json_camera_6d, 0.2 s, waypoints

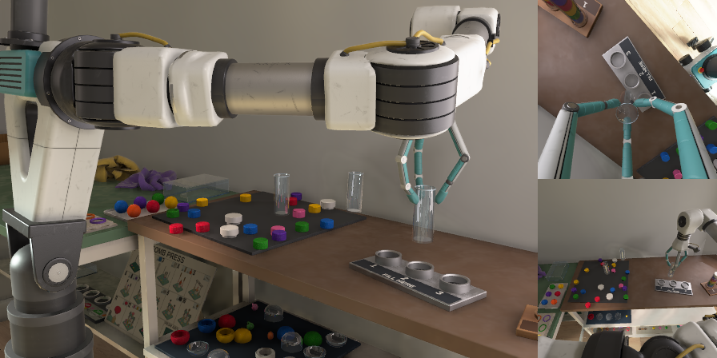R 281 31 1005, 0 98 22, -87 -10 48, 33, tips 0 -23 199, 19 11 199, -20 11 199. Base. Camera 388, 0 -98 -21
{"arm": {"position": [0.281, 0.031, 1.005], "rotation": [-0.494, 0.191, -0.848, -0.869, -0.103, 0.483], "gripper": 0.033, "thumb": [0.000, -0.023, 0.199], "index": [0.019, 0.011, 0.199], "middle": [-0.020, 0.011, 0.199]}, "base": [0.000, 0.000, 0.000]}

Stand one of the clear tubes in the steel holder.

{"arm": {"position": [0.303, 0.047, 0.934], "rotation": [-0.463, 0.189, -0.866, -0.886, -0.091, 0.454], "gripper": 0.018, "thumb": [0.000, -0.016, 0.197], "index": [0.009, 0.006, 0.196], "middle": [-0.008, 0.005, 0.195]}, "base": [0.000, 0.000, 0.000]}
